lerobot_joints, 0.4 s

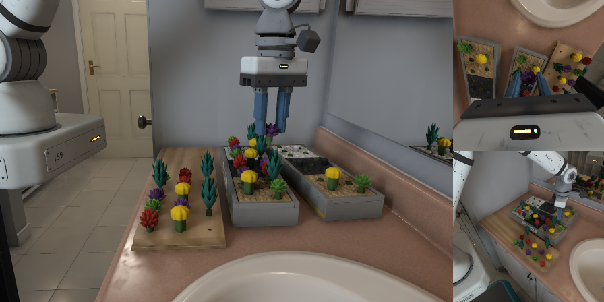R joints 8 32 98 0 50 49, 607 -73 186, -1 0 -100, -83 -55 1, 33. Torso joints 554. Base. Camera 577 -630 302, -8 96 -28, 100 9 2
{"j1.pos": 7.5, "j2.pos": 32.5, "j3.pos": 98.0, "j4.pos": -0.2, "j5.pos": 49.9, "j6.pos": 49.0, "grip.pos": 30, "t1.pos": 553.5, "forward.pos": 0.0, "left.pos": 0.0, "turn_left.pos": 0.0}

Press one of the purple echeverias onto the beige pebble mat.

{"j1.pos": 0.8, "j2.pos": 41.3, "j3.pos": 81.8, "j4.pos": 0.1, "j5.pos": 57.2, "j6.pos": 66.6, "grip.pos": 0, "t1.pos": 553.5, "forward.pos": 0.1, "left.pos": 0.0, "turn_left.pos": 0.0}
